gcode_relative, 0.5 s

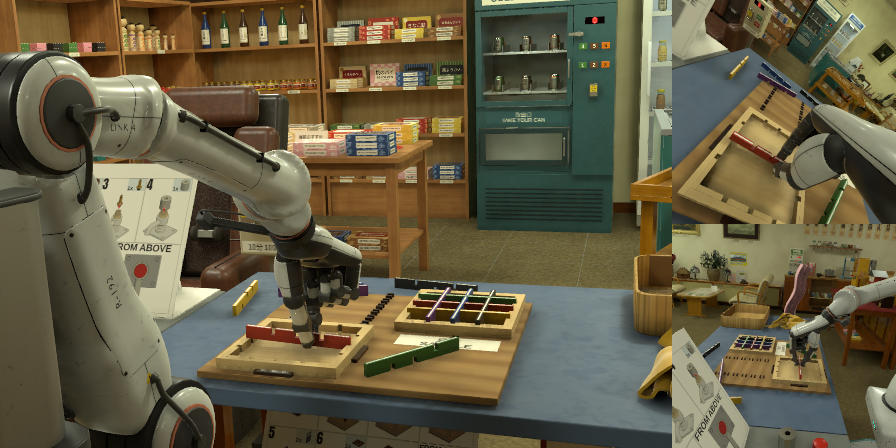R 486 44 48, 5 1 -100, 99 9 5, 0, tips 21 54 177, 23 78 178, 8 60 90, -14 60 81, -31 59 74. Base. Camera -547 -558 464, 86 46 -21, 46 -89 -5

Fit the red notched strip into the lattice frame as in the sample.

G91 G1 X0.8 Y0.9 Z-7.2
